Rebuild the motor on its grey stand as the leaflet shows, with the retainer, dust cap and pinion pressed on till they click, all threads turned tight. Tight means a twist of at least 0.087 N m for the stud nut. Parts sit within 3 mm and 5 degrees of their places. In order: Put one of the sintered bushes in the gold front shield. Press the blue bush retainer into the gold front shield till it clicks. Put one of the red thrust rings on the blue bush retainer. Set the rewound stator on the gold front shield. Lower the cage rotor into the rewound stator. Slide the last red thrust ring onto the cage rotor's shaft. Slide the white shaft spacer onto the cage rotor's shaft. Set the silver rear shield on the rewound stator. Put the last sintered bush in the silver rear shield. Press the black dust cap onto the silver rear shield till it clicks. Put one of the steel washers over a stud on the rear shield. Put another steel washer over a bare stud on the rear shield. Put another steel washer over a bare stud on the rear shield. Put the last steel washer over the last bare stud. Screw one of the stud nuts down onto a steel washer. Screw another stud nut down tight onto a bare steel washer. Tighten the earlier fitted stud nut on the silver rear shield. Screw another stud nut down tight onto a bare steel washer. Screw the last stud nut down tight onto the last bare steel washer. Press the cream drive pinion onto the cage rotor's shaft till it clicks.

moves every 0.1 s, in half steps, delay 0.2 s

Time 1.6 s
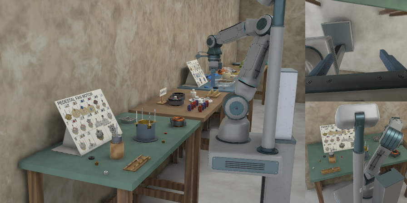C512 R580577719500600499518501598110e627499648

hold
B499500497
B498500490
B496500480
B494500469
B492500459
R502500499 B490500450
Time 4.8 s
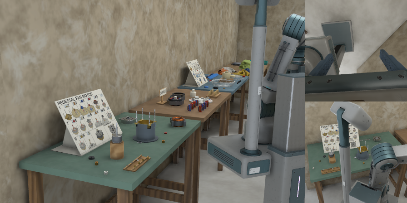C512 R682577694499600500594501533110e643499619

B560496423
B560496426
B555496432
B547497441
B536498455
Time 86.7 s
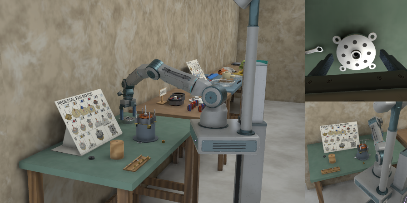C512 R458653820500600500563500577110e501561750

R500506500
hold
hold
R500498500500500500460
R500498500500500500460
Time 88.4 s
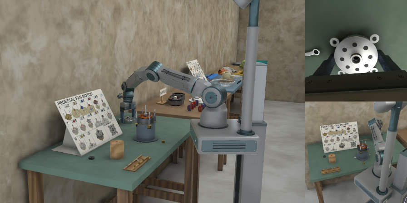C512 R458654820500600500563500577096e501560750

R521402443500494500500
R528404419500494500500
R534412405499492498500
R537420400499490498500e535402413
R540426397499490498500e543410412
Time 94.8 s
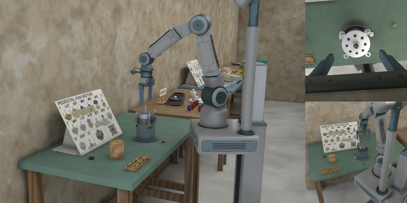C512 R489601730500600500539500592107e557495699

B467501465
B472501472
B486500488
hold
hold
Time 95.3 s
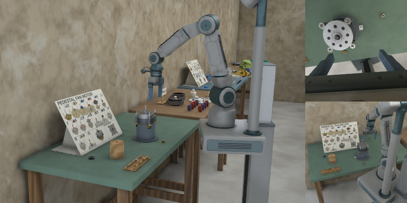C512 R505601740500600500547500588107e569495703

hold
hold
hold
R501502497500500500460
R508510480500498500460
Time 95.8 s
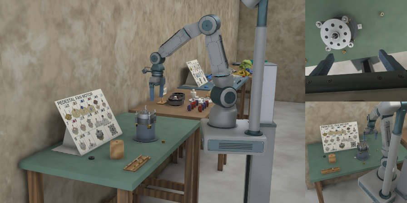C512 R505601739500600500547500588107e569495702

R514524460500496500460
R523542436500494500460
R528558419500492500466
R529574415500492500500
R528588419498492501500
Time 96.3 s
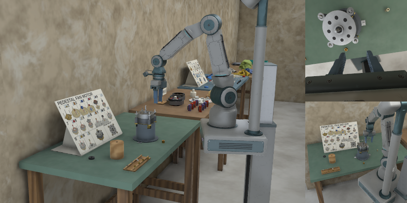C512 R508608729500600500544500590030e572495701

R521602436498494501500
R516610457500496500500
R508604479
R504592492
R503570501498500501500
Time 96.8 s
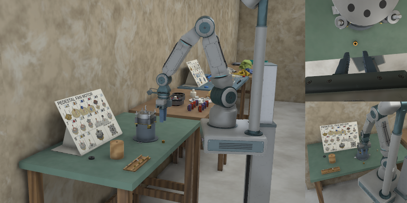C512 R514633713500600501539499592030e554501693

R501552502
R500528500
hold
hold
hold
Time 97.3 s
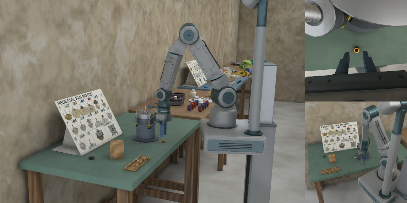C512 R514648712500600500539500592030e542507696

R501518502
R501536504
R501540502
R500532500
R502520499
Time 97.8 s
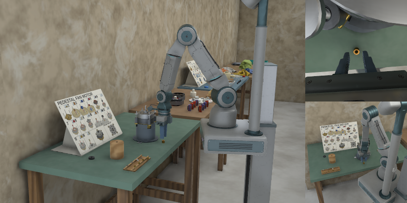C512 R514652713500600500539500592030e537510700

hold
hold
hold
R500500500500500500482
hold
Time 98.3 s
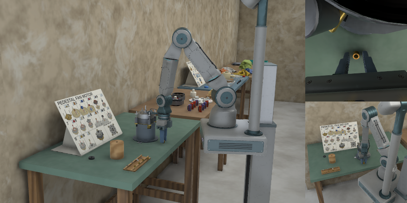C512 R514656713500600500539500592030e534512701

hold
hold
R500500500500500500496
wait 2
R500482500
R500462500
R502442499
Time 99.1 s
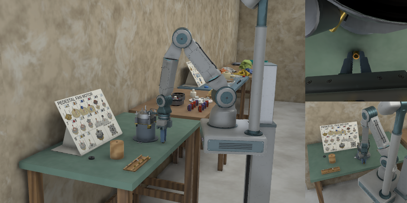C512 R514655713500600500539500592015e535511701

R501430502
R500416500
R498406501
R495396504
R489390510
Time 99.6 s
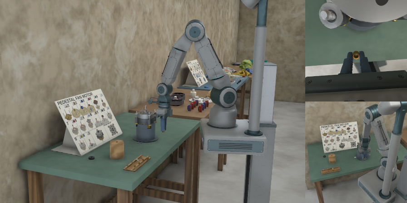C512 R514635713500600500539500592015e555500694

R476392518
R463400529
R443412539
R431426548
R426446551e452512482
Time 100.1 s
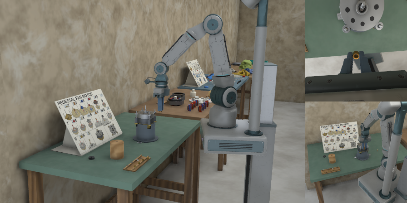C512 R507608718500600500539500592015e573494700

R426466551
R438488541
R455504531
R478506518
hold
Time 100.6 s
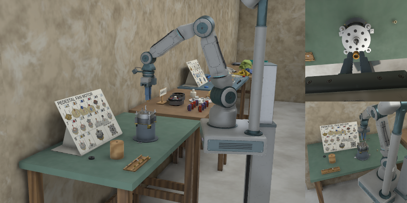C512 R490601730501600500539500592015e559498697

R500500500
hold
hold
hold
R499514498
R497526499
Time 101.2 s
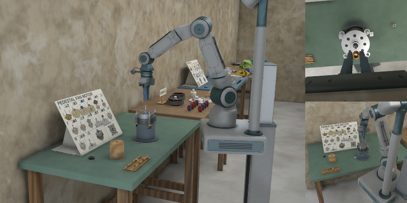C512 R489601731500600500539500592015e558499697

R497528499
R500522500
R500520500
R500520500
R500524500
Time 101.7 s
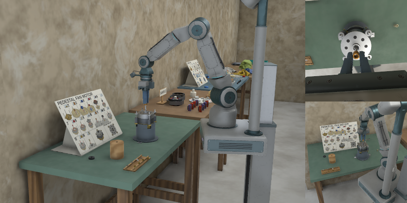C512 R489607731500600500539500592015e554500696

R500528500
R500530500
R500530500
R502526499
R500520500
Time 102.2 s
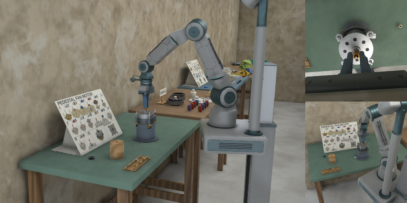C512 R489614730500600500539500592015e550503695

R500510500
hold
hold
R500500500500498500529
hold
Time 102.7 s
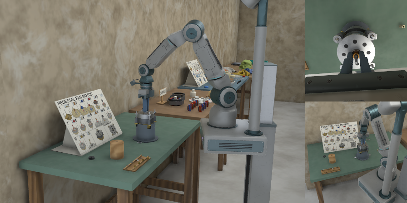C512 R489617730500600500539500592015e548503695

R500500500500500500500
hold
R500490500
R500474500
R500452500
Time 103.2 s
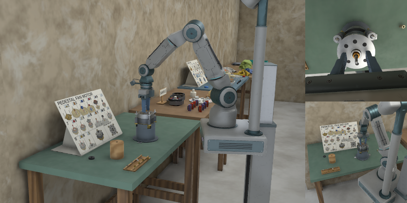C512 R489616730500600500539500592044e549503695

R502434499
R485436480
R456460441500498500500
R429490410500496500500e467520458
R420516396500494500500
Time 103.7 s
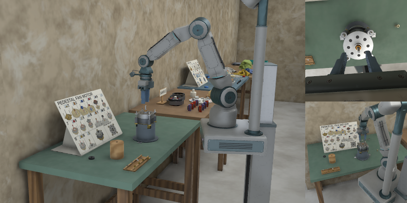C512 R485603725500600500538500592044e555500695

R421530398500494500500
R421538399500496500500
R421544399500496500500
R423546399498496501500
R424548403498496501500
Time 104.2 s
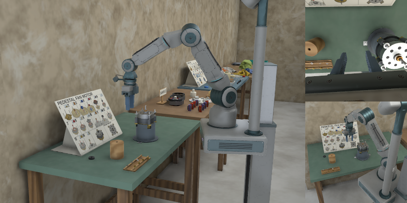C512 R464610699501600501534499594044e540511681

R424552403499496503500
R424556403499494503500e442578451
R427558404
R427562406500496500500
R429566410500496500500
